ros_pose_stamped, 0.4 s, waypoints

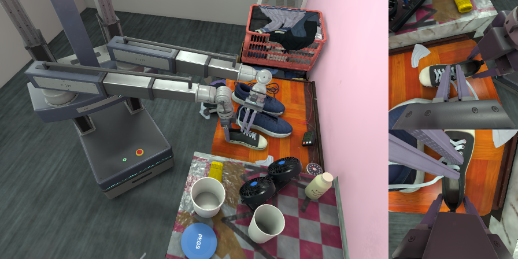R 569 413 32, 15 14 -98, 69 -72 0, 51. L 612 463 79, 34 -52 -78, -81 -58 4, 12. Camera 1034 -57 912, -52 31 -80, 53 85 -1
right_pose: {position: {x: 0.5694, y: 0.4125, z: 0.0323}, orientation: {x: -0.924, y: -0.369, z: -0.096, w: 0.039}}
right_gripper: {position: 0.0507}
left_pose: {position: {x: 0.6124, y: 0.4626, z: 0.0787}, orientation: {x: 0.842, y: -0.426, z: 0.284, w: 0.168}}
left_gripper: {position: 0.0122}

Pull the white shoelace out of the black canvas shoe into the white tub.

right_pose: {position: {x: 0.5693, y: 0.4125, z: 0.0326}, orientation: {x: -0.924, y: -0.369, z: -0.096, w: 0.039}}
right_gripper: {position: 0.0413}
left_pose: {position: {x: 0.6124, y: 0.4625, z: 0.0782}, orientation: {x: 0.842, y: -0.426, z: 0.284, w: 0.168}}
left_gripper: {position: 0.0002}
